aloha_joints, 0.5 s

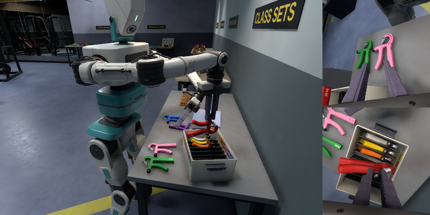R joints 96 9 -91 70 -84 92 112, 518 -16 238, -1 0 -100, 77 63 -1, 17. L joints 63 49 -87 102 -57 58 48, 342 48 122, -33 -73 -60, -40 69 -61, 34. Torso joints 388. Base. Camera 616 -768 606, -38 83 -40, 91 41 -1
[1.105, 0.857, -1.526, 1.778, -0.987, 1.009, 0.836, 0.27, 1.673, 0.156, -1.581, 1.218, -1.469, 1.613, 1.949, 0.14, 0.388, 0.000, 0.000, 0.000]

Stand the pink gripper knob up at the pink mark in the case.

[1.179, 0.744, -1.547, 1.868, -1.293, 1.072, 0.242, 0.27, 1.659, 0.128, -1.599, 1.117, -1.486, 1.593, 2.106, 0.00, 0.388, 0.000, 0.000, 0.000]
